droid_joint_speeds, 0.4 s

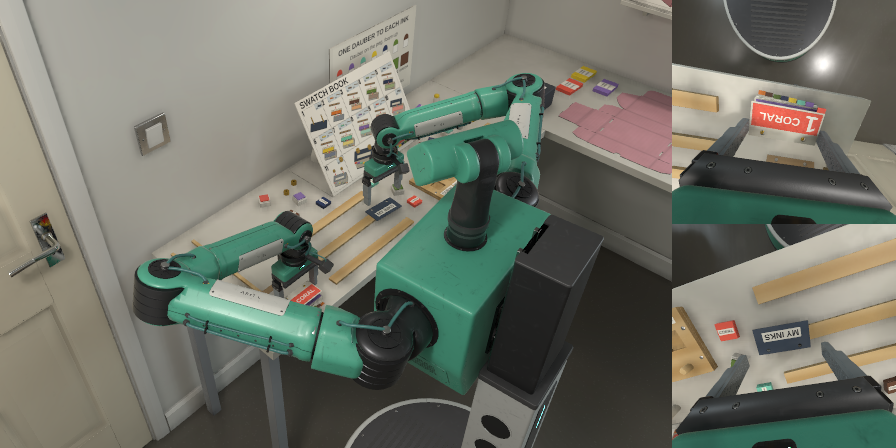R joints 109 71 -118 120 -90 78 -120, 473 -367 870, -1 0 -100, 21 98 0, 106. L joints 101 27 -110 122 -90 71 -93, 433 61 857, -1 -1 -100, 11 99 -1, 99. Torso joints 558. Base. Camera -286 839 2055, 45 -58 -68, -79 -61 0

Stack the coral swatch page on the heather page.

[0.00, 0.00, 0.00, 0.00, 0.00, 0.00, 0.00, 0.03, -0.01, -0.02, -0.05, 0.00, -0.03, -0.05, 0.02, 0.12, -0.002, 0.000, 0.000, 0.000]
